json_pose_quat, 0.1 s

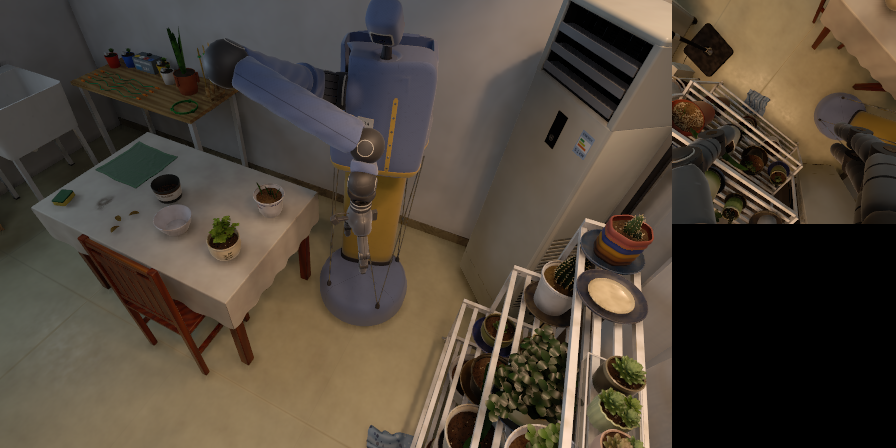R 696 -4 1227, 0 1 -100, -94 -35 -1, 129, tips 0 -76 177, 15 75 178, -15 75 178. Base. Camera 1475 54 2140, -69 -11 -72, -18 98 2
{"arm": {"position": [0.696, -0.004, 1.227], "rotation": [0.003, -0.820, 0.572, 0.000], "gripper": 0.129, "thumb": [0.000, -0.076, 0.177], "index": [0.015, 0.075, 0.178], "middle": [-0.015, 0.075, 0.178]}, "base": [0.000, 0.000, 0.000]}

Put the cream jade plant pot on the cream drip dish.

{"arm": {"rotation": [0.003, -0.820, 0.572, -0.001], "thumb": [0.000, -0.077, 0.177]}, "base": [-0.025, 0.006, -0.107]}
